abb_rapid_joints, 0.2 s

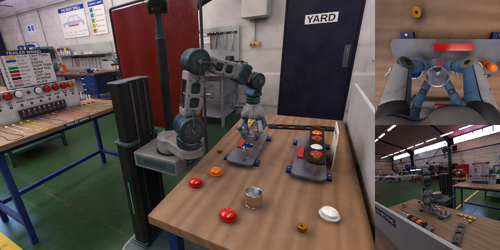R joints 26 -75 2 116 0 62 4, 415 164 98, 0 0 -100, 71 71 0, 50, tips 0 -35 156, 34 0 157, 0 34 157, -34 0 157. Torso joints 539. Base. Camera 642 -802 524, -48 80 -35, 87 49 -7
MoveAbsJ [26.2,-75.2,2.0,116.0,-0.2,62.2,4.1], vmax, fine, tool0;
g_MoveTo 49.7;
Set_thumb [0.0,-34.8,156.4];
Set_index [34.4,0.0,156.7];
Set_middle [0.0,33.9,156.7];
Set_ring [-34.3,0.0,156.7];
Set_torso [539.5];
Set_base [0.0,0.0,0.0];

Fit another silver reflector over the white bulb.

MoveAbsJ [26.4,-75.4,3.5,117.8,-0.2,58.8,4.2], vmax, fine, tool0;
g_MoveTo 35.2;
Set_thumb [0.0,-25.6,153.3];
Set_index [17.4,0.0,150.2];
Set_middle [0.0,17.0,150.2];
Set_ring [-17.4,0.0,150.2];
